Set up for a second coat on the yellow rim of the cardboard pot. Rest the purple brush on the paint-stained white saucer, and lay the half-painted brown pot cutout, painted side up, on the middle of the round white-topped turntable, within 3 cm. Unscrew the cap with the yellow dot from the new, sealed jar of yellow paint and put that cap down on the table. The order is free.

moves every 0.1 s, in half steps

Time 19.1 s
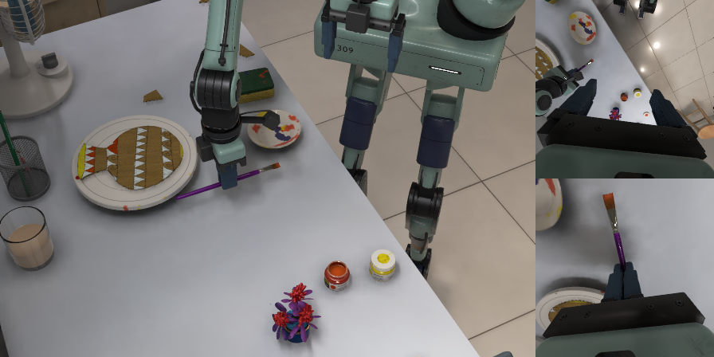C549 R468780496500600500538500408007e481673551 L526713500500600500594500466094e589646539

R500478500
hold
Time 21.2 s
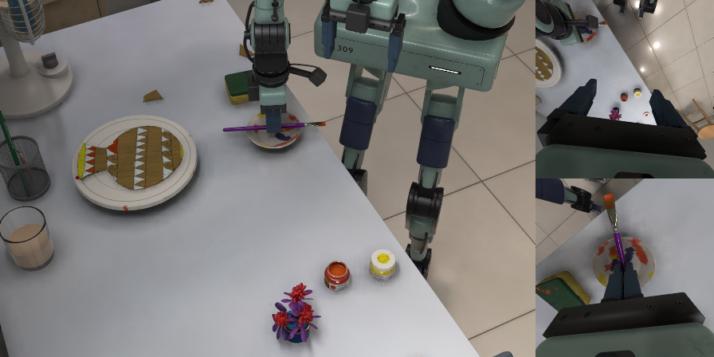C549 R489785535500600500506500400007e492656561 L526713500500600500594500466094e589646539

R500500500500500500540 L500500500500500500476
R500500500500500500540
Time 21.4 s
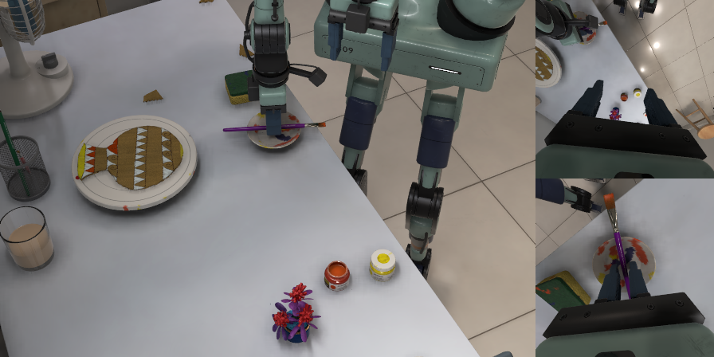C549 R489785535500600500506500400035e492656561 L526713500500600500594500466070e589646539

R500500500500500500540
hold
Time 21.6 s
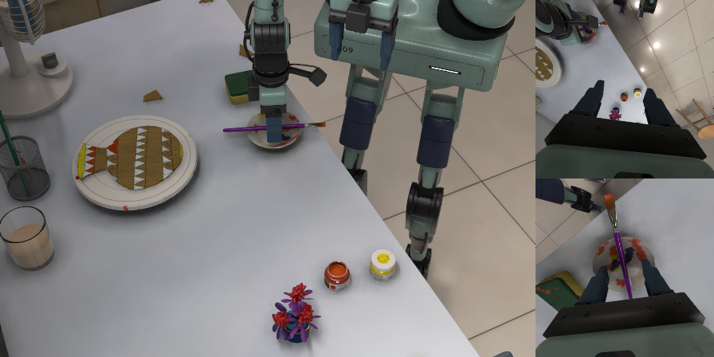C549 R489785535500600500506500400059e492656561 L526713500500600500594500466070e589646539

hold
hold
R503488495500504500500 L503506495495506501500
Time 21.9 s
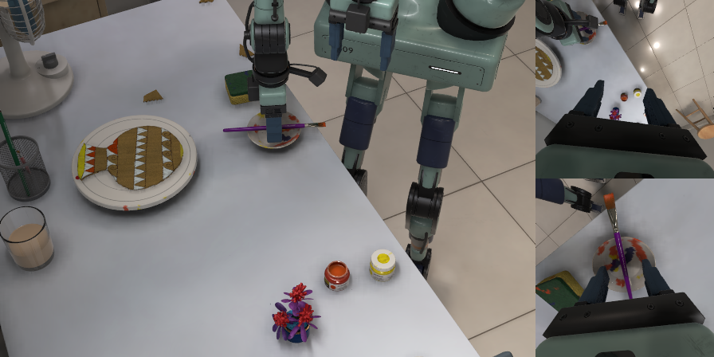C549 R489785535500600500506500400059e492656561 L526713500500600500594500466070e589646539

R509468484500508500500 L506518485484516507500
R522452462500518500500 L510532474471528514500
